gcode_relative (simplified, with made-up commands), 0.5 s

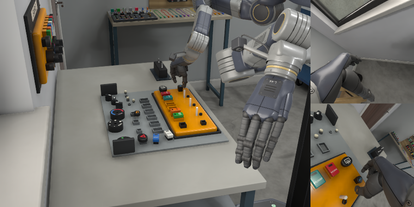R 397 -303 73, -9 -4 -100, 38 -93 1, 28, tips 14 17 124, 15 76 125, 6 43 72, -10 40 63, -22 41 55. L 472 505 282, 0 0 -100, -73 -68 0, 96, tips 15 12 123, 21 -106 124, 4 -106 125, -13 -107 122, -28 -104 102. Base. Camera 785 1051 673, -18 -88 -45, -98 21 -1

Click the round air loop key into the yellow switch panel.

T1 G91 G1 X89.1 Y64.0 Z10.7 A2.5 B-2.1 C29.7 S28.0
T1 M100 (middle) 0.0 -0.3 1.0
T1 M100 (little) 0.6 -0.8 2.4
T2 G91 G1 X0.0 Y0.2 Z-0.1
